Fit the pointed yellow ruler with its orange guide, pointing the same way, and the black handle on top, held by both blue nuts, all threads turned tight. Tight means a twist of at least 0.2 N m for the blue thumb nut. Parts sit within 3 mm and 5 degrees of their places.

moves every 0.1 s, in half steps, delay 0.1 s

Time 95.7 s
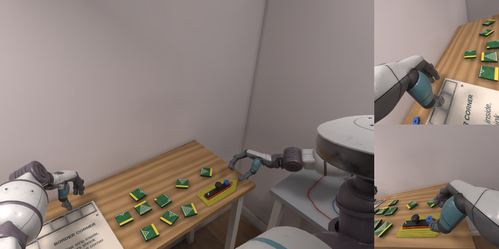C531 R564706488427564477458485589052t521521653i534594654m509594654e716646434 L392701438507600503486504401054t521479653i534405655m509405655e421631307

L391500477499514520500e504506534
L394506479501514518500e505508542
L395518481501514521500e507514546
L417528485502510517500e507516539
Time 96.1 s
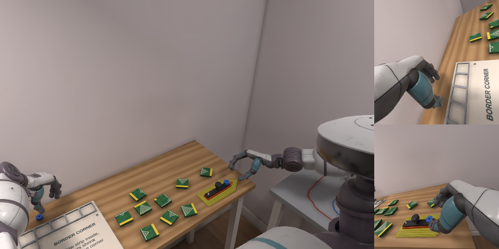C531 R564706488427564477458485589052t521521653i534594654m509594654e716646434 L369702433494600503475502403054t521479653i534405655m509405655e422633314

L449538490500506513500
L478536495499504507500
L493522499
L500510500
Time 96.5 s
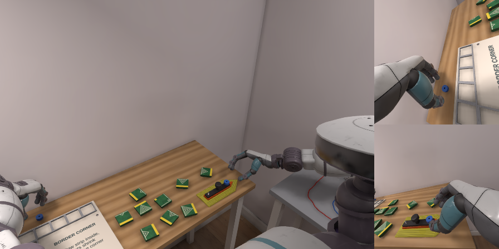C531 R564706488427564476458485589052t521521653i534594654m509594654e716647434 L356709431486599505469500405054t521479653i534405655m509405655e423636321

hold
L500504500
hold
hold
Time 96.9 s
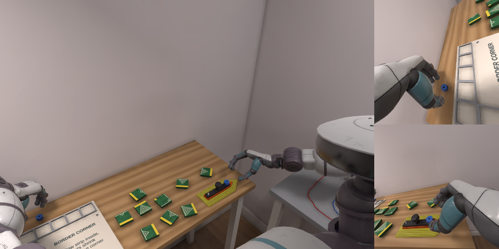C531 R564706488427564477458485589052t521521653i534594654m509594654e716646434 L356710431486599505469500405054t521479653i534405655m509405655e424637321

hold
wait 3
R500498497
hold
hold
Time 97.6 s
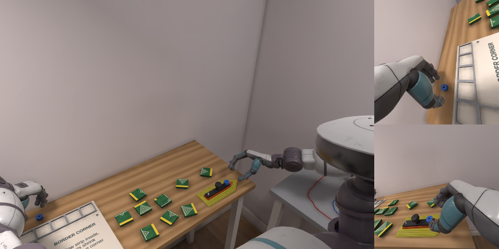C531 R564706488427564476458485589052t521521653i534594654m509594654e716647434 L356710431486599505469500405054t521479653i534405655m509405655e424637321

hold
L508524506t501498500i500503500m500503500
L513546513t501495500i500506500m500505500
R500502500 L512558514m500505500
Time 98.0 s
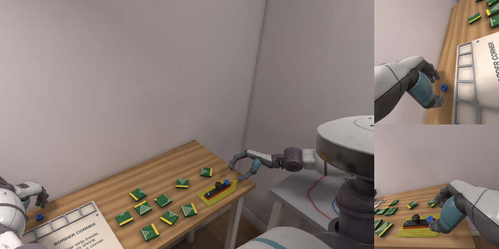C531 R564706488427564477458485589052t521521653i534594654m509594654e716646434 L357713432486599505469500405051t521478653i534407655m509407655e424638322

L504548511502498501500t500495500i500506500m500505500
L501536506t500496500m500504500
L499520502t500500499i500501500m500501500
L500508500t500495499i500503499m500503499
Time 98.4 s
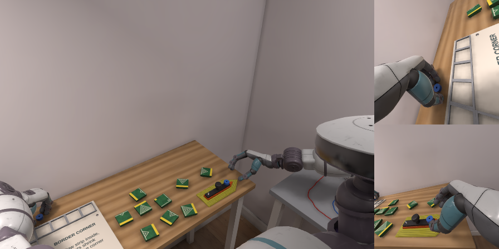C531 R564706488427564476458485589052t521521653i534594654m509594654e716647434 L358722434485599505470501405039t522473653i534414655m509413655e425643325

Lt500490498i500505499m500505498
L498508499t501484497i499508498m499508498
Lt501487497
Lt499507502i500496501m500496502
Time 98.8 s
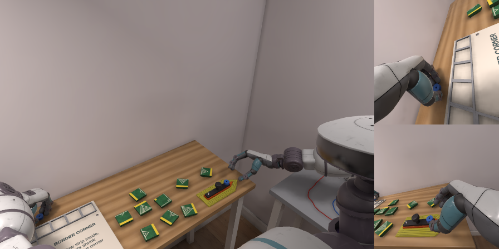C531 R564706488427564476458485589052t521521653i534594654m509594654e716647434 L358723434485599506470501405022t522461651i533419653m509419653e426644325

Lt499512503i501493502m501494502
Lt499513503i501492502m501494502
Lt500501500i501496501m500501500
Lt500493500i501502501m500506500
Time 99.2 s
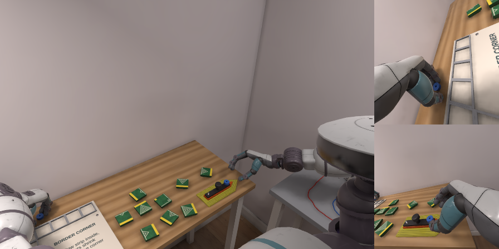C531 R564706488427564476458485589052t521521653i534594654m509594654e716647434 L358722433485599506470501405036t521471654i533417654m509413655e426644325

hold
Lt500494500i500503501m500505500
Lt500495500i500505500m500506500
Lt500496500i500505500m500506500
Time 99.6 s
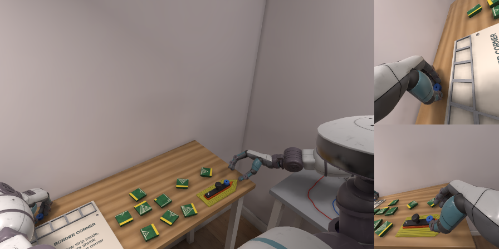C531 R564706488427564476458485589052t521521653i534594654m509594654e716647434 L358722434485599506470501405023t521463653i533420655m509420655e426644325

L500508497t500499500i500506500m500506500
Lt500501500i500506500m500500499
Li500507500
Lt500497499i500502499m500502499
